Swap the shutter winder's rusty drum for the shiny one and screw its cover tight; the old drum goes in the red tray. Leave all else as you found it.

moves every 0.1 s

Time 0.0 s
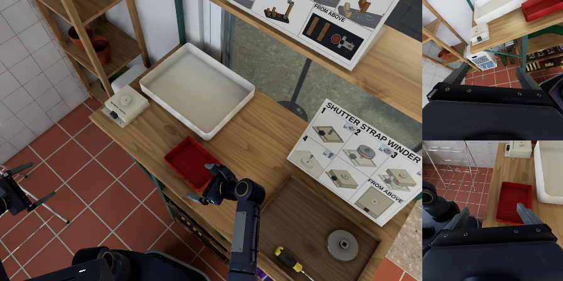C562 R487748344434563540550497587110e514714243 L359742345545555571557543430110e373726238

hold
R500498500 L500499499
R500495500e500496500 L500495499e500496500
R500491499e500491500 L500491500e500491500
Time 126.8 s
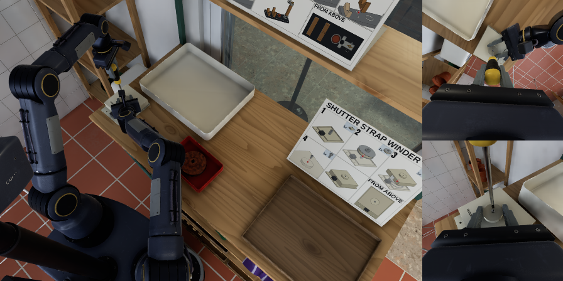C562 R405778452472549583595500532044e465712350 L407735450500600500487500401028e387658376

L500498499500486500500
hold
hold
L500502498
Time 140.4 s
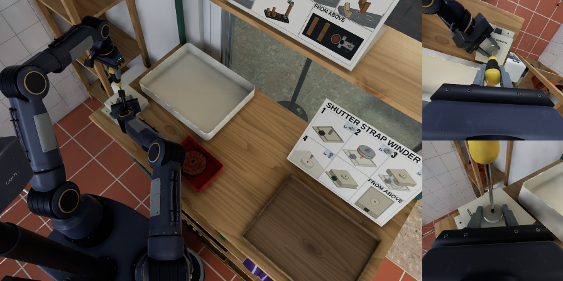C562 R405778452472549583595500532044e465712350 L406738450500600500418500557028e377662380

L501501499500557500500
L501501499500556500500
L500501499500557499500
L500501498500558499500
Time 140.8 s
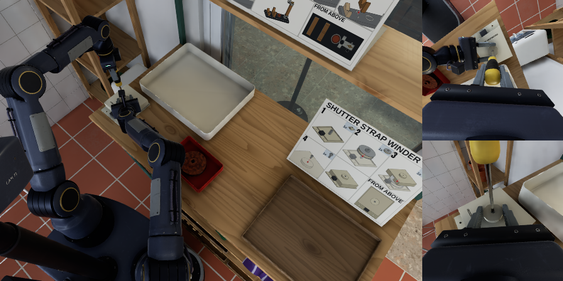C562 R405778452472549583595500532044e465712350 L406738450500600500485500599028e373663381

L501501498500558499500
L501501498500557500500
L501501498500558500500
L501501498500557499500
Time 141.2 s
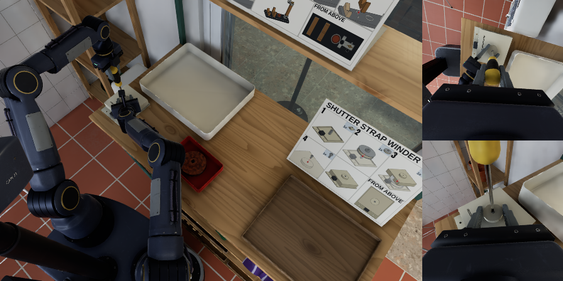C562 R405778452472549583595500532044e465712350 L406738450499600500554500584028e370665382

L500501498500559499500e489509505
L501501499500554500500
R501501498 L501501499500535500500
hold
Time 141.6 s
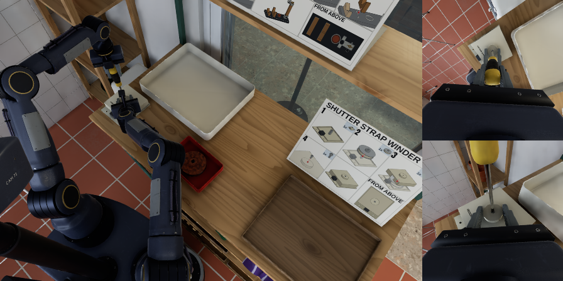C562 R405778452473549583595500532044e465712350 L406738450499600500598501520028e367667383

L500501498500504499500
hold
hold
R501501498499500500516 L501501498500502500500
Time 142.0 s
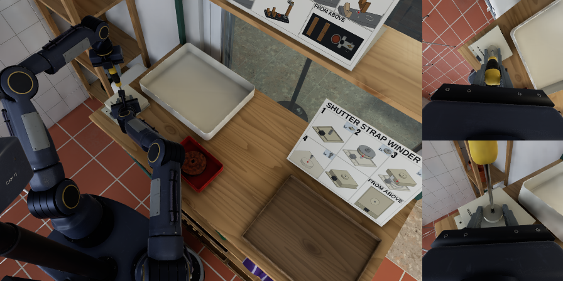C562 R405778452473549583595500532044e465712350 L406738450500600500598500518028e367667383

hold
hold
R501500498500499500500
hold
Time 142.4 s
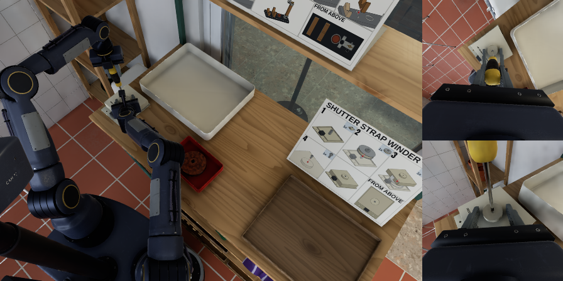C562 R405779452473550582595500532060e465712350 L406738450500600500598500517028e367667383

hold
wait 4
R500498498
R501493496
R503485492
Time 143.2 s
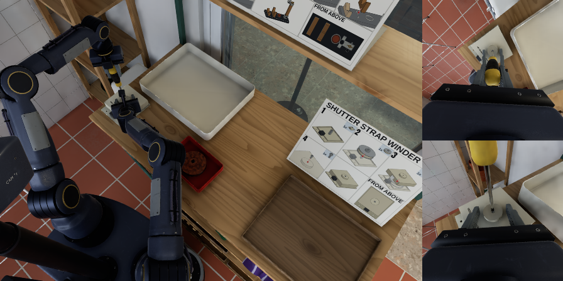C562 R406777451472550582595500532060e466711350 L406738450500600500599500517028e367667383

R509475485500499499500
R516469478499496498500
R529474473498491496500 L501496499500499500500
R541484469497487494500 L501489498500496500500
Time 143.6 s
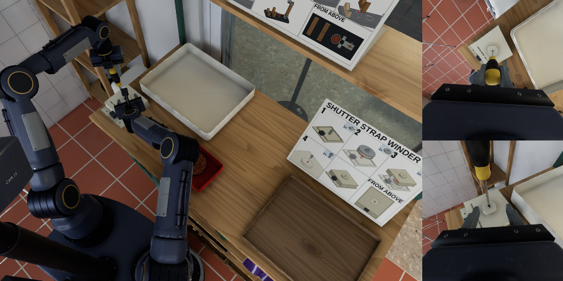C562 R414766442468552579591496540060e477698346 L406737450500600500598500518028e367667383

R550492465496485494500 L502472497500495500500
R552495462496484495500 L505460494499494499500
R555497460495484496500 L515464485498490495500
R553497459495486497500 L528478473495486492500
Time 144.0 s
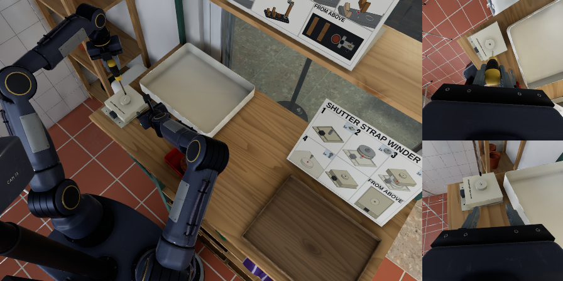C562 R436764426455559567580493560060e496684336 L411724446505600498595496531028e368664380

R552496458496488499500 L540493462492481489500
R550495457496489500500 L548503456489477488500
R550493456496490502500 L551507452486475488500
R548491456497492503500e538489462 L551508451483475489500
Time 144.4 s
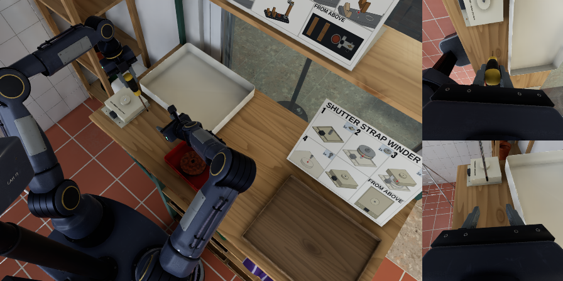C562 R456761408445562557570497571060e512675322 L430726427524596485578490562028e368659375

R547490455499493505500e539494459 L551508451481474491500
R545489455500494506500e535495457 L550508453479474494500
R544485453501496508500 L551508452476473496500
R542483454502497509500 L549507453475473498500
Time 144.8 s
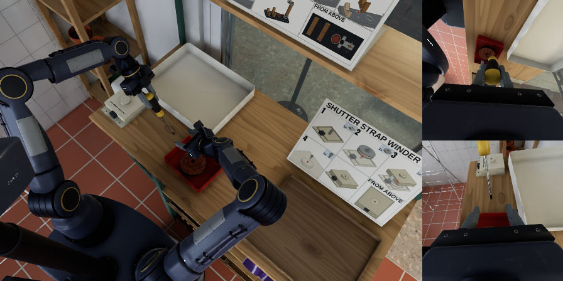C562 R475756388436556553566503575060e527673302 L451729407539586468549510587028e370658375

R542481453504499510500 L548507452473473500500
R541479453506501510500 L547507453472475503500
R540477453509503511500 L546507455472476505500
R539475454511504511500 L545507456472476507500
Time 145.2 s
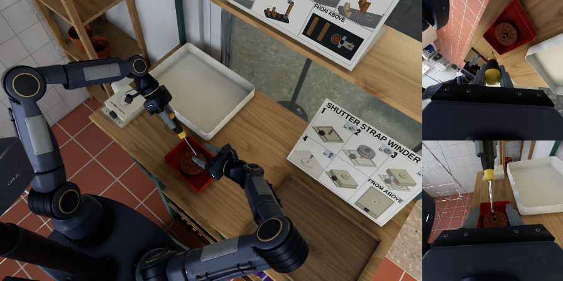C562 R489748371431543559567504575060e535671278 L468732389548574454518544588028e377660378

R537473456512505511500 L542506458472477509500
R534472459513507510500 L541506460472478511500
R528477467512507508500 L540506461472479512500
R519484477509504506500 L537506463474481513500
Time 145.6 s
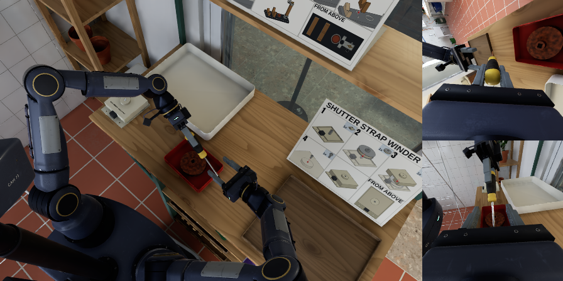C562 R503738354433523571573501568060e534669257 L486735372553562442482575563028e388663381

R509491488505502504500 L528505472479485510500
L519503481486490507500
L509501490492495504500
hold
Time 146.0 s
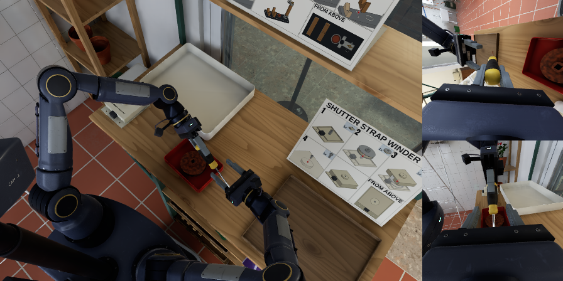C562 R506736351434517573574500567060e533669255 L495736362555555438463583541028e396665382

hold
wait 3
R498500500 L497500500500499499500
hold
L498499500
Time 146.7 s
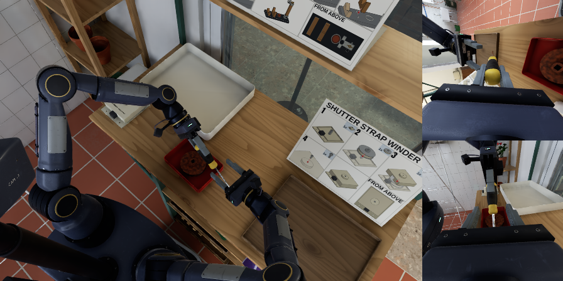C562 R506736351434517573574500567060e534669255 L494737363556555438463584540028e395665383

hold
L499499500
R498499500
R495500503
R491501508
